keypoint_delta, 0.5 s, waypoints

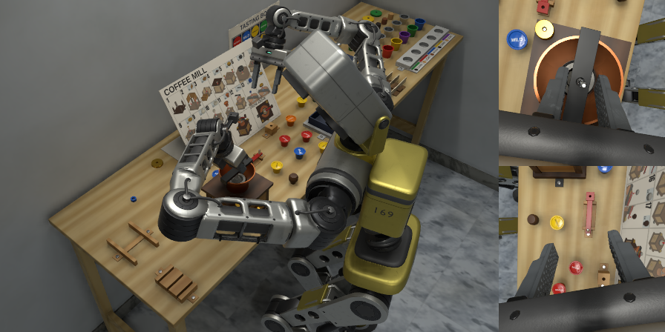R 46 875 1237, -19 89 -41, -91 0 42, 57. L -35 960 981, 28 90 34, 77 0 -64, 31. Base. Camera 1140, 0 70 71, 100 0 0

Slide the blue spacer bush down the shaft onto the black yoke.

R500500500 L493441496497499502504499497 B500500500
